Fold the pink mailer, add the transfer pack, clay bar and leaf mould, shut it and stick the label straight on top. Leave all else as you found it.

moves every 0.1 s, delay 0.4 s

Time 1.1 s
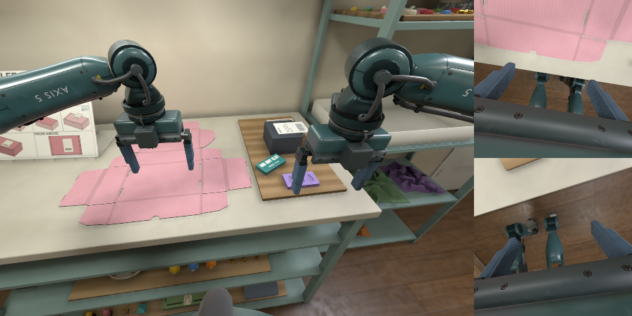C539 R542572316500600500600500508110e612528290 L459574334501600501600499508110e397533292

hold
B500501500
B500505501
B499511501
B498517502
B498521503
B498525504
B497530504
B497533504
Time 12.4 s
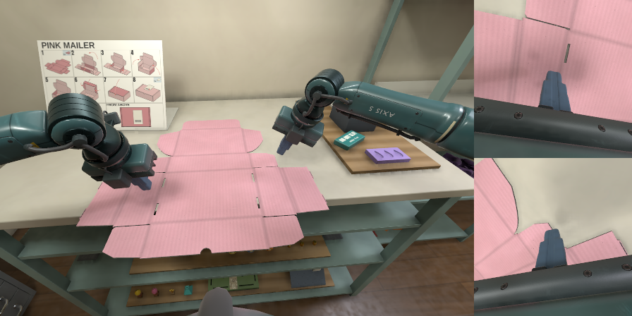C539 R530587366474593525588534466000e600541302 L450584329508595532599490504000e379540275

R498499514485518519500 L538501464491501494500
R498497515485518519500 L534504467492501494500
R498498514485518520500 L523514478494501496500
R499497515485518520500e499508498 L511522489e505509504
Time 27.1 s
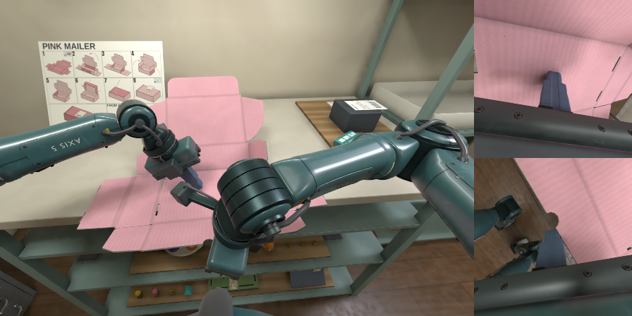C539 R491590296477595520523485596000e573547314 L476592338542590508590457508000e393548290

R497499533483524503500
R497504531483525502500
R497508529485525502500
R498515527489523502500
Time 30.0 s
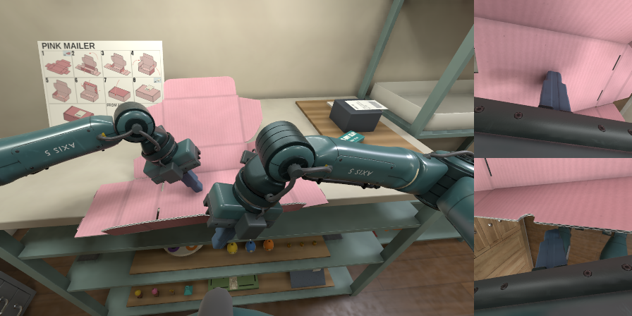C539 R490587297456589492586544526000e586558308 L477591336542590510590457510000e391548288

R503451505
R508459510500500499500
R519474522501502497500
R528488533503503496500
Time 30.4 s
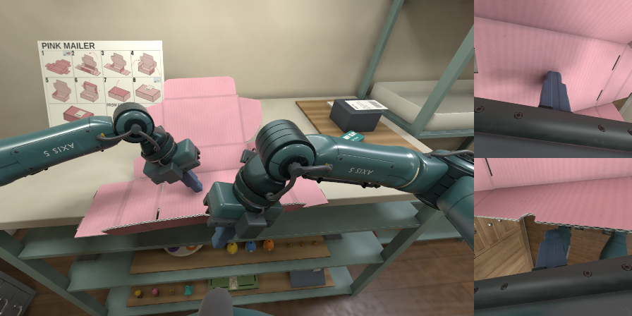C539 R489584297456589492586545526000e585557308 L477591336542590510590457510000e391548288

R534497539503503496500
R535500541503503495500
R536502543503503494500
R536501543503503495500
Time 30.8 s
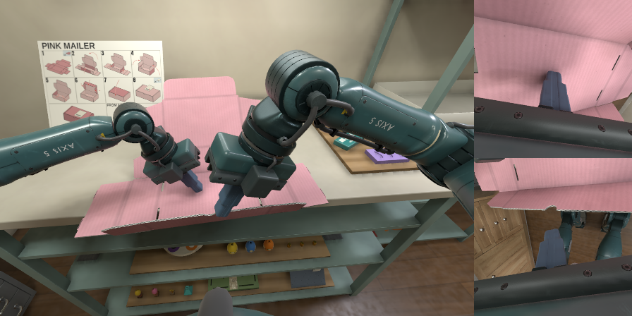C539 R493567301458590493587543526000e586547310 L477591336542590510590457510000e391548288

R536501542503503495500
R536501542504504495500e514493491
R536501543504504494500
R536501543504503495500
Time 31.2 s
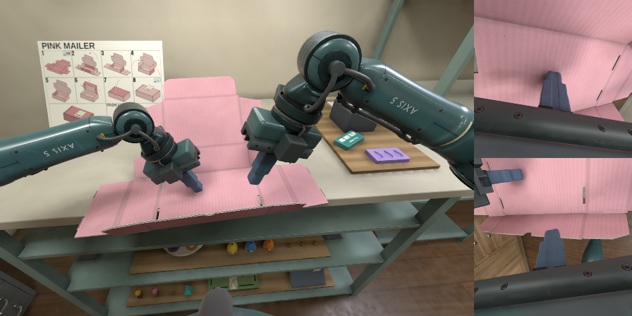C539 R508566318464593499590535524000e595546305 L477591336542590510590457510000e391548288

R533506539503503495500
R528511533503503496500
R519522523502502497500
R511532513
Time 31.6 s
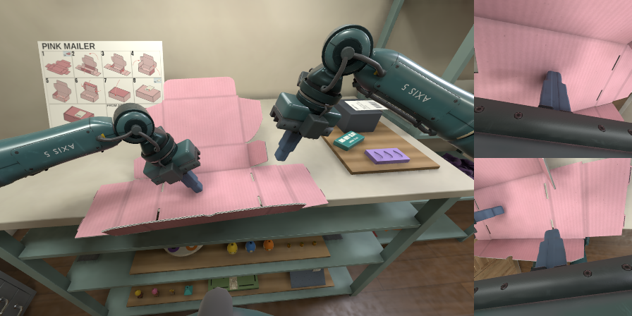C539 R523567336470595505594528521000e601544301 L477592336542590510590457510000e391548288

R504540506
R501542502
R499538500
R499531500
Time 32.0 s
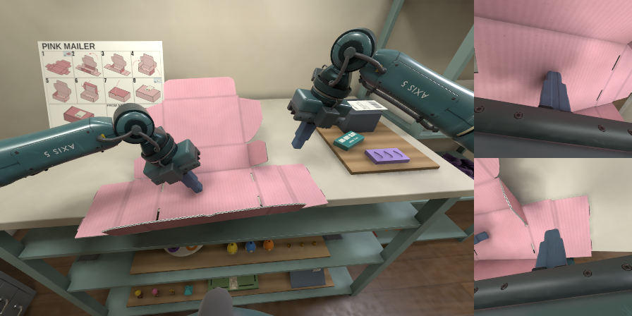C539 R535571350476597510596522518000e603545300 L477592336542590510590457510000e391548288

R500523500
R501517500500501500500
R501510496500503500500 L501511495497503501500
R503509491500505499500 L501511496497505501500
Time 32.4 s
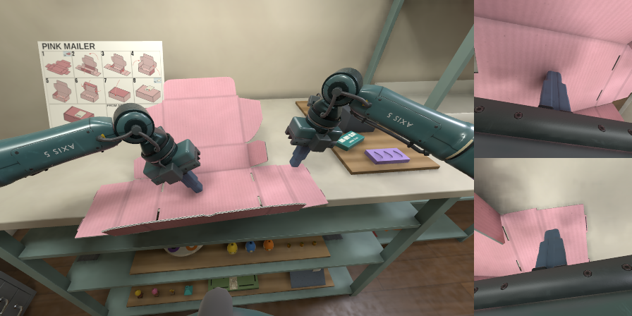C539 R536588351477597510596521518000e605552297 L477592336542590510590457510000e391548288

R504509487499506499500 L501511497498507502500
R504507485498505499500 L501511498498507501500
R503498489497504499500
R502486494
